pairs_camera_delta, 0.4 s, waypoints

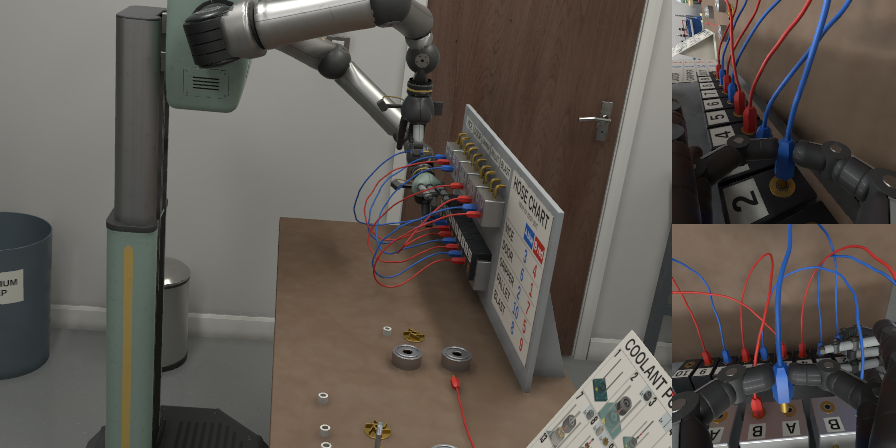R 184 -166 2070, -6 92 39, -6 -39 92, 7, tips 0 -15 128, 23 78 145, 0 10 129, -23 77 145. L 249 -10 2254, 7 76 -65, -11 65 75, 8, tips 0 15 127, 23 -87 141, 0 -10 130, -23 -78 145. Base. Camera 818, 9 -94 -34

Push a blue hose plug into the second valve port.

R: position x=+0 y=+0 z=+0 grip=-7 thumb thumb_x=+0 thumb_y=+14 thumb_z=-9 index index_x=+0 index_y=+0 index_z=+0 middle middle_x=+0 middle_y=-23 middle_z=-17 ring ring_x=+0 ring_y=+0 ring_z=+0 | L: position x=+9 y=-5 z=+5 rotation rx=+0.2 ry=-0.8 rz=-1.1 grip=-8 thumb thumb_x=+0 thumb_y=-15 thumb_z=-11 index index_x=+0 index_y=-2 index_z=-1 middle middle_x=+0 middle_y=+24 middle_z=-15 ring ring_x=+0 ring_y=+0 ring_z=+0 | base forward=+0 left=+0 turn_left=+0.0
